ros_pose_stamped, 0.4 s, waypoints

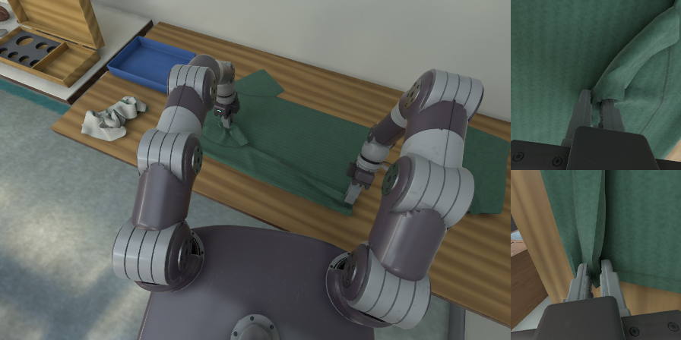R 346 -254 29, -48 12 -87, 84 -23 -50, 15. L 590 196 33, -6 1 -100, -96 26 6, 15. Base. Head 8 62. Camera 8 9 785, 46 7 -88, 14 -99 0
right_pose: {position: {x: 0.3464, y: -0.2545, z: 0.0293}, orientation: {x: -0.766, y: -0.588, z: 0.160, w: 0.203}}
right_gripper: {position: 0.0152}
left_pose: {position: {x: 0.5897, y: 0.1957, z: 0.0330}, orientation: {x: 0.607, y: -0.794, z: -0.020, w: 0.019}}
left_gripper: {position: 0.0149}
base: {forward: 0.0000, left: 0.0000, turn_left: 0.000}
head: {pan: 0.141, tilt: 1.082}

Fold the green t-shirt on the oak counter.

right_pose: {position: {x: 0.3514, y: -0.2554, z: 0.0306}, orientation: {x: -0.769, y: -0.590, z: 0.152, w: 0.193}}
right_gripper: {position: 0.0299}
left_pose: {position: {x: 0.5944, y: 0.1937, z: 0.0338}, orientation: {x: 0.608, y: -0.794, z: -0.009, w: 0.007}}
left_gripper: {position: 0.0296}
